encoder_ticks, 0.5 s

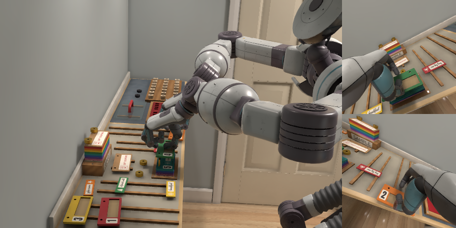R joints 127 51 -98 130 49 -75 92, 664 -95 24, 0 14 -99, 100 -6 -1, 12, tips 24 36 134, 26 81 136, 9 54 93. L joints -42 118 76 127 58 -64 77, 694 186 71, 1 -14 -99, -100 -1 0, 7, tips 24 -38 133, 27 -75 135, 9 -56 79. Torso joints 283. Base. Camera 616 1489 681, 3 -94 -35, -100 -5 4
3488,2632,939,3525,2607,1199,3094,12,24,36,134,26,81,136,9,54,93,1567,3395,2912,3487,2713,1323,2928,7,24,-38,133,27,-75,135,9,-56,79,283,0,0,2048

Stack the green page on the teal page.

3487,2632,938,3524,2607,1200,3094,12,24,35,134,25,81,135,9,54,93,1566,3400,2908,3484,2713,1316,2939,0,25,-44,130,28,-68,132,9,-56,79,283,0,0,2048
